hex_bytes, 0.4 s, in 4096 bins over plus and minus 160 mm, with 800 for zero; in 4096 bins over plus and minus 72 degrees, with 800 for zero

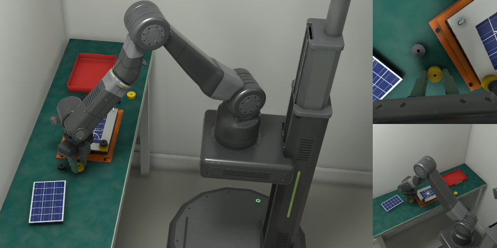R -287 1350 1263, 0 100 1, 55 -1 84, 30. Base. Camera 1376, 3 68 74, 100 -4 0

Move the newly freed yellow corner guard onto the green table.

7CC7E387780980787494B800800800
